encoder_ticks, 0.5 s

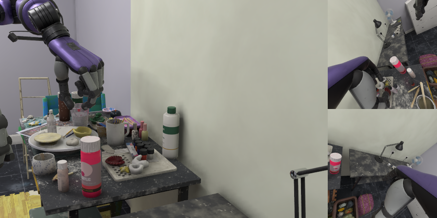R joints 100 17 -84 115 60 -99 94, 662 25 269, 0 0 -100, 100 0 0, 168, tips 26 -18 216, 37 182 218, 7 183 219, -22 184 213, -49 181 180. L joints -16 97 23 131 70 -56 39, 630 511 227, 5 4 -100, -98 21 -4, 26, tips 27 -41 203, 30 -111 198, 11 -76 129, -17 -70 116, -37 -68 104. Torso joints 396. Camera 1278 -495 551, -31 91 -27, 94 33 3
3187,2237,1088,3353,2734,927,3121,168,26,-18,216,37,182,218,7,183,219,-22,184,213,-49,181,180,1863,3153,2315,3540,2848,1407,2492,26,27,-41,203,30,-111,198,11,-76,129,-17,-70,116,-37,-68,104,396

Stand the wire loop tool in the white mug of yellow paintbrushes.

3187,2237,1088,3352,2734,927,3120,168,26,-18,216,37,182,218,7,183,219,-22,184,213,-49,181,180,1774,3207,2308,3515,2918,1549,2287,9,29,-56,196,31,-104,197,11,-76,130,-17,-70,116,-37,-69,104,397
